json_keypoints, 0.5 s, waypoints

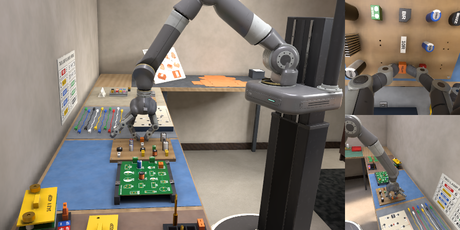R 562 -236 26, 3 -1 -100, 94 -34 4, 12, tips 0 -19 176, 30 123 158, 0 17 178, -30 119 162. Base. Camera 1043 994 518, -43 -85 -29, -90 44 3
{"arm": {"points": [558.3, -235.0, 146.2, 547.0, -230.9, 25.7, 577.5, -241.9, 26.8], "thumb": [0.0, -19.1, 176.1], "index": [30.3, 123.0, 158.3], "middle": [0.0, 16.6, 178.2], "ring": [-30.3, 118.7, 162.3]}, "base": [0.0, 0.0, 0.000]}

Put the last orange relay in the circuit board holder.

{"arm": {"points": [559.3, -229.1, 187.3, 553.9, -227.0, 67.0, 572.6, -233.8, 67.7], "thumb": [0.0, -13.1, 175.1], "index": [30.3, 107.4, 169.2], "middle": [0.0, 8.6, 176.1], "ring": [-30.3, 111.0, 168.3]}}
